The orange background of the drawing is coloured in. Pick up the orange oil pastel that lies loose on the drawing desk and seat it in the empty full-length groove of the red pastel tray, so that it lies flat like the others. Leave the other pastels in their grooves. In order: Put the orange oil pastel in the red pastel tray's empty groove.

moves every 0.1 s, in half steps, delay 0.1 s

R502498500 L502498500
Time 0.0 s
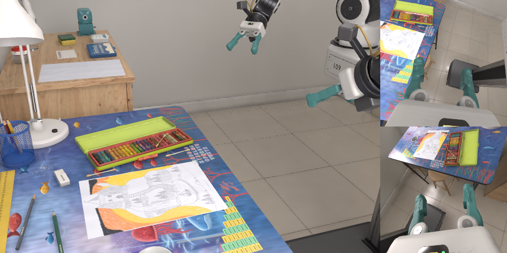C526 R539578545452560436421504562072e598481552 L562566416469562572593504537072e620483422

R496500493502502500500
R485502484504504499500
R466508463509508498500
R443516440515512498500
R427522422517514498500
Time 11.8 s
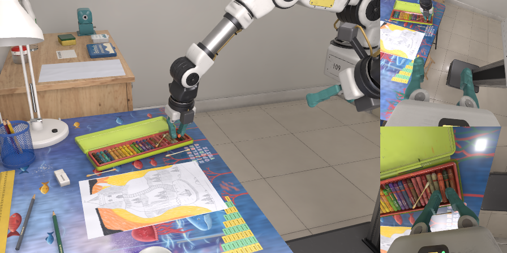C526 R490627498487597520584500554014e556528507 L562566416469562572593504537072e621483422

R502498500
R502496500
R502490500
R502478500
R506458501495498505500
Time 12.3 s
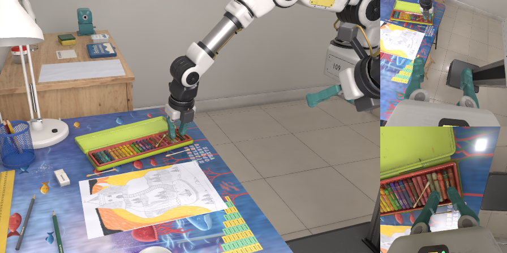C526 R490625497487597520584500554015e556526507 L562566416469562572593504537072e621483422

R510440502488496507530
R517426504483496512500
R526418504477494517500
R538416505475494518500
R543422509473492518500
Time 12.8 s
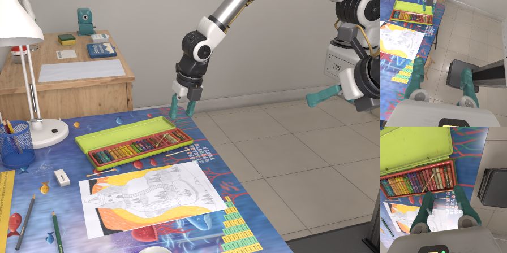C526 R494609498477597506581516556045e561510512 L562566416469562572593504537072e621483422

R537442509478494513500
R525462506485496509500
R512482503493498504500
hold
hold
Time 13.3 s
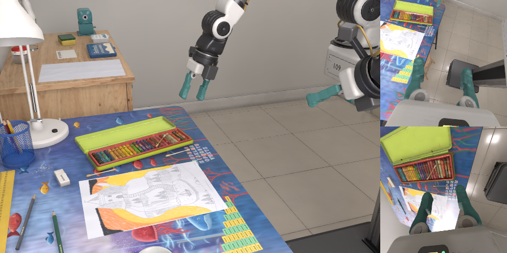C526 R500599499468594492577531556045e570495521 L562566416469562572593504537072e621483422

hold
hold
hold
hold
hold
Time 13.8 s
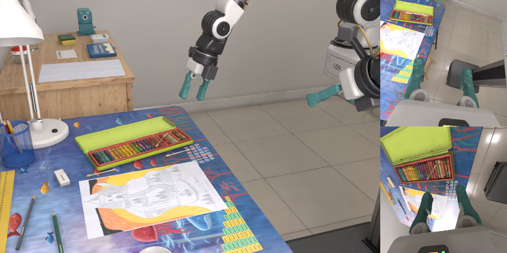C526 R500599499468594492577531556045e570495522 L562566416469562572593504537072e621483422

hold
hold
hold
hold
hold
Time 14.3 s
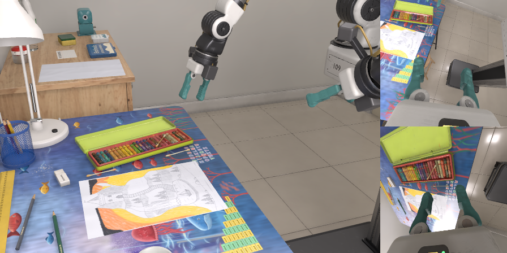C526 R500599499468595492577531556045e570495522 L562566416469562572593504537072e621483422

done
